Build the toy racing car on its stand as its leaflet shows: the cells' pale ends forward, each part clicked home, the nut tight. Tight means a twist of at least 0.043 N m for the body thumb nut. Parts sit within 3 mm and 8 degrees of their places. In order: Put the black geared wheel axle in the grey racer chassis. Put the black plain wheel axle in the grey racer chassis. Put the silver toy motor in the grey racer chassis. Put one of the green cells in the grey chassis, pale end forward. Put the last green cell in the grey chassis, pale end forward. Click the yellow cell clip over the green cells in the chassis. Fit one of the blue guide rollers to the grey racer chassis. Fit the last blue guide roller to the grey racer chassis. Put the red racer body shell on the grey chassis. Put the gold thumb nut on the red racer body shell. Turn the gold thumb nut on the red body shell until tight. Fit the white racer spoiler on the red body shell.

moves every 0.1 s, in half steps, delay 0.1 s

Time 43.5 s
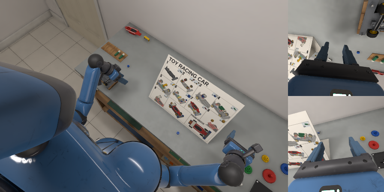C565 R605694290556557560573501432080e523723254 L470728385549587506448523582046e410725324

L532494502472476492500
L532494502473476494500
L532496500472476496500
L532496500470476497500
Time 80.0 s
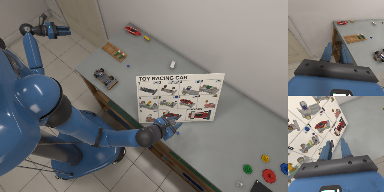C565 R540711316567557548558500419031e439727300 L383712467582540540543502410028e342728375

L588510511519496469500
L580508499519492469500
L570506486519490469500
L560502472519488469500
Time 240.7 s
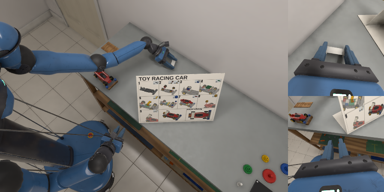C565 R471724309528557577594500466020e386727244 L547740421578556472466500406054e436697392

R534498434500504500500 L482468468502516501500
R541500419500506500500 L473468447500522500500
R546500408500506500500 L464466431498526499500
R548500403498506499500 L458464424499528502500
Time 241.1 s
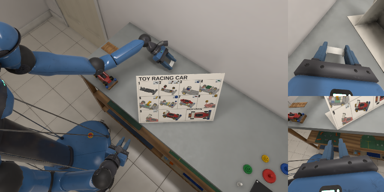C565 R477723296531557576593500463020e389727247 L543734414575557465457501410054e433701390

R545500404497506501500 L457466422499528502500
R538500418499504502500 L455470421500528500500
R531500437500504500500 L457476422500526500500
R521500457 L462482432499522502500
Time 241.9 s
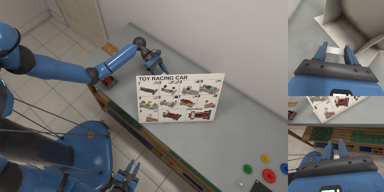C565 R490723269534557575591500458020e402728246 L527724386559558443430500428054e426710380

L500498496500502500500
L498498499
hold
hold
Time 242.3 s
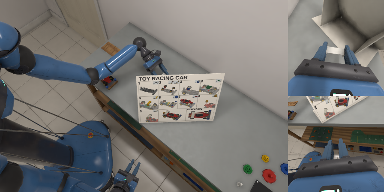C565 R490723269534557574591500458020e402728246 L526723384558557442429500430054e426711380

hold
B499502502
B497509509
B495518520
B492527530
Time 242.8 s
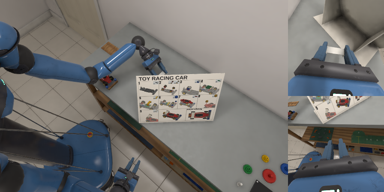C565 R489724273533557575592501460020e402728248 L524723389558558443430500428054e424711382

R497496507 B489535538
L498500505 B486542545
B485546550
B484548553
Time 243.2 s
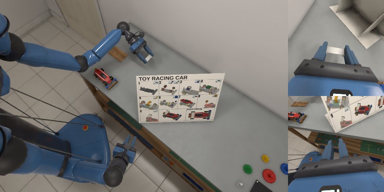C565 R483724304523557579596500472020e400728266 L503724423565557450440500420054e407711401

B483549555
B483548554
B485546551
B487541546
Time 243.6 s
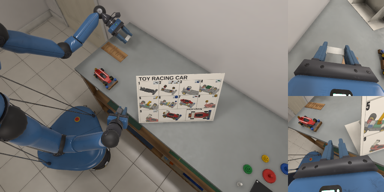C565 R469723342510558581599500488020e393728290 L469724463573557462453500412054e378711425

B489535539
B491528531
B494519521
B497510511
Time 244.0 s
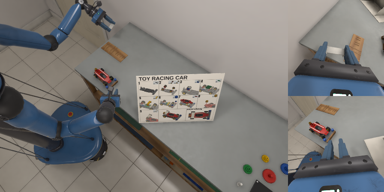C565 R457723364502558582600500498020e386728308 L444724484576557469463500407054e354711440

hold
hold
hold
hold
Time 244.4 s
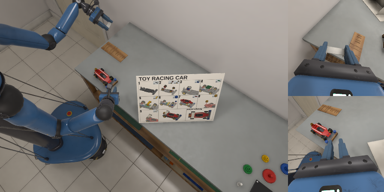C565 R455724367500557582600500500020e385728311 L440724487577557471465500407054e350711442

hold
hold
hold
hold
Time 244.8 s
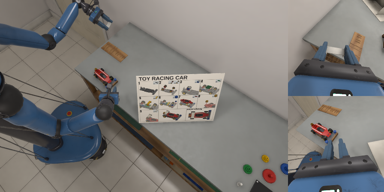C565 R454723368500557582600500500020e385728311 L440723488577557471465500407054e350711442

hold
hold
L497500486500502500500
L496498467500504500500
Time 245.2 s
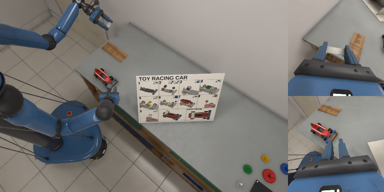C565 R455723368500557582600500500020e385728311 L440723487577557471464500407054e350711442

L495498446500506500500
L492498429499508499500
L491498414499510499500
L488498405500512500500
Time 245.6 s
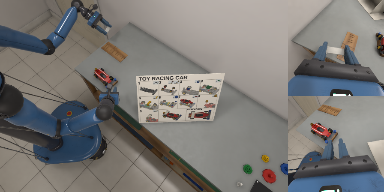C565 R455723368500557582600500500020e385728311 L439723474575557467460500408054e348715436

L487498401500514500500
L487498401499514499500
L487498401499512499500
L487496401499512499500
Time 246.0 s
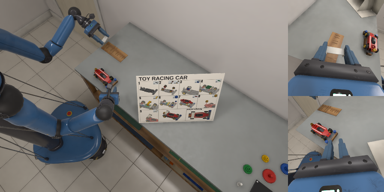C565 R455723368500557582600500500020e385728311 L436723453572557460452500412054e343721425

L487496401499512499500
L487498401499512499500
L485500402499514499500
L485504402497514500500
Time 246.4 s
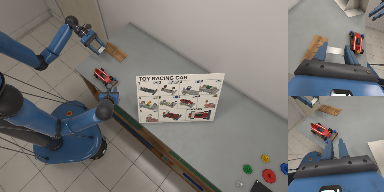C565 R455723368500557582600500500020e385728311 L433722431569556454444501417054e337724414

L485510402499514501500
L485516408500512500500
L486522424499510499500
L488524442499508499500
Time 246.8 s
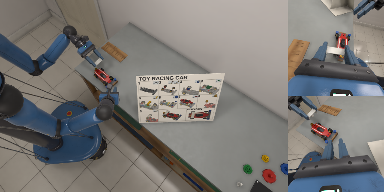C565 R455723368500557582600500500020e385728311 L429725410564556448437500423054e330727406

L492518463500506500500
L496512479500504500500
L499506490
L499502496
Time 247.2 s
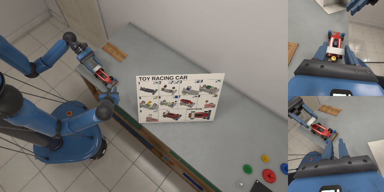C565 R455723368500557582600500500020e385728311 L428729403562556445434500425054e326727402

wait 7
L500500500
hold
hold
L504508499513500504500
L506516497523500509500
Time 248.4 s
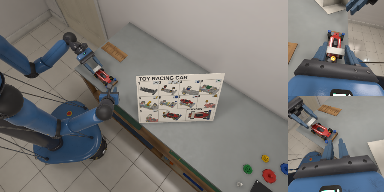C565 R455723368500557582600500500020e385728311 L428729403562556445434500425054e325727402

L503516497516502507500
L501512499506502503500
L503506500
L504502501499500499500
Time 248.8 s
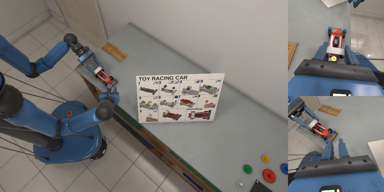C565 R455723368500557582600500500020e385728311 L429732402559564451433505426054e327727402

L503500503487500496500
L500500503479500493500
L499502501484500493500
hold
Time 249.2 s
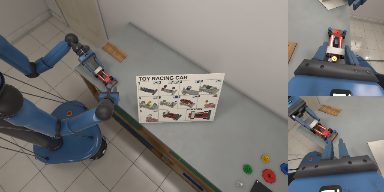C565 R455723368500557582600500500020e385728311 L429733403561558446433501426054e326727402

hold
hold
L500504500
L500506500
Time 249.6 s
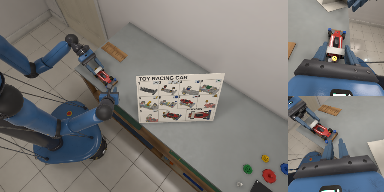C565 R455723368500557582600500500020e385728311 L429733403562556445433500426054e325727402

L500506500
L500506500
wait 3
L500500500
L500496500
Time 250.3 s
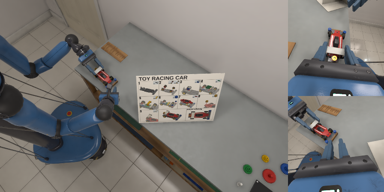C565 R455723368500557582600500500020e385727311 L429733403562556444433500426054e325727402

hold
hold
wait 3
L500500500500500500515
L500502500499500499510
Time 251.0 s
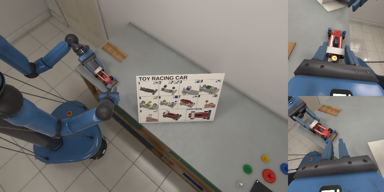C565 R455723368500557582600500500020e385728311 L429733403561556445433500426054e325727402

hold
L500502500
hold
hold
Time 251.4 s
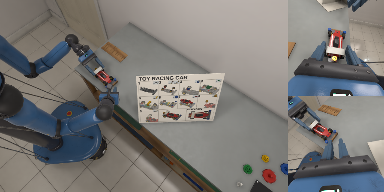C565 R455723368500557582600500500020e385728311 L429733403562555444433500426064e325727402

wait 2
R503498503503502497525 L500484500
R506498506509506494500 L500466500501498501500
R507496510514510489500 L503454500501494501500
R510496513518514485500 L504444501500490500500
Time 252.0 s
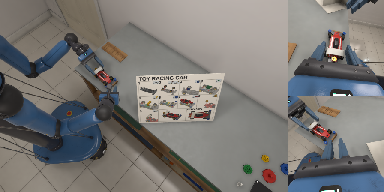C565 R455723368502556583600499499020e383728310 L429731403562556444433500426064e326727402

R513494516521518482500 L510426504501484501500
R514494517523520480500 L514412506501480501500
R515496519524520479500 L517404506500478500500
R515496518526520478500 L517406506499478501500
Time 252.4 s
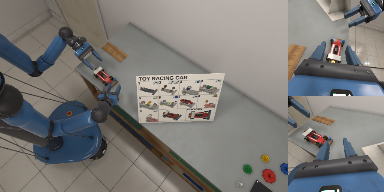C565 R458722371518543589598488486045e372727309 L430717404566557451441500419064e332727404

R517496514524522479500 L514420506499482501500
R515496510524524479500 L510438504500486500500
R513496504523526480500 L506460503500490500500
R513498499521526482500 L504476501500494500500
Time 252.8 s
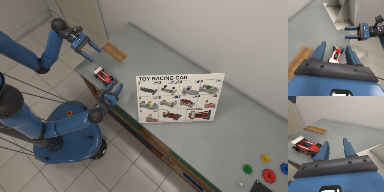C565 R461721375537522590592477468045e362726306 L434698405573557462453500411064e343724408

R511498492520528483500 L503488500
R511496483519530485500
R513496476514534489500 L500498500
R512498472510536490500
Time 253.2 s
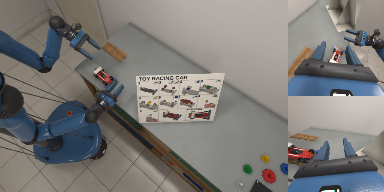C565 R464721373559500581578472444045e353723302 L435694405574557464457500410064e345723409

R510500468506536492500
R512502463501538496500
R510504462496538499500
R509500460492538500500
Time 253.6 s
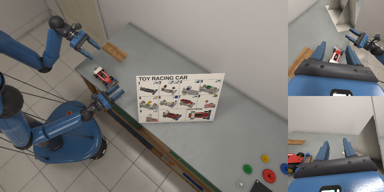C565 R467721366578493562557471423045e349721295 L434694405574557464457500410064e345723409

R509496460489538503500
R509494460487536504500
R512498460489536508500
R516496459490536513500
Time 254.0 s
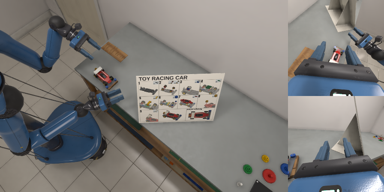C565 R469721358592499538535465413045e350719287 L434694405574557464457500410064e345723409

R516496462490534515500
R517500466491532520500
R520502469491530523500
R523504472491528525500
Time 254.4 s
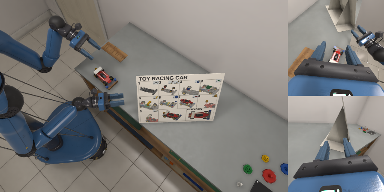C565 R471721350598510516519461410045e356721287 L434694405574557464457500410064e345723409

R523504475490526527500
R524504476488524528500
R524502476488524528500
R523500478490524527500
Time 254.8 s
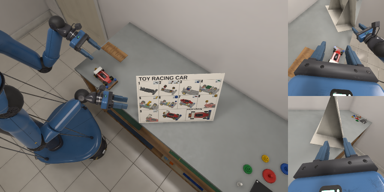C565 R476722344596529495508457410045e365725296 L434694405574557464457500410064e345723409

R520500480491520523500
R516500485493516518500
R511500489494510514500
R507500493497506508500
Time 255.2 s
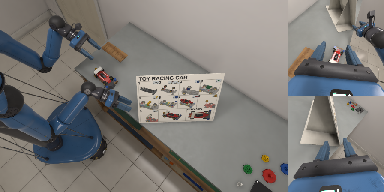C565 R481722340586546477503451413045e375727306 L435694405574557464457500410064e345723409

R501498496499504504500
hold
R500498500
hold
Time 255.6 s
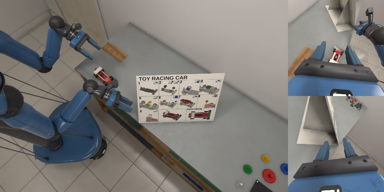C565 R482722339583550474502450413045e378728308 L435694405574557464457500410064e345723409

hold
R516504496
R531508492
R547512490
R554512495500498500500
